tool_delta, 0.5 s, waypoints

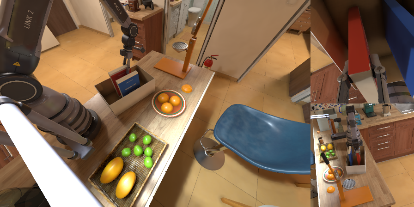R -171 384 511, -26 94 -23, 66 0 -75, 24. Camera 555, 0 82 57, 100 0 0

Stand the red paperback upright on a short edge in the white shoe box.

R500500500500500500524
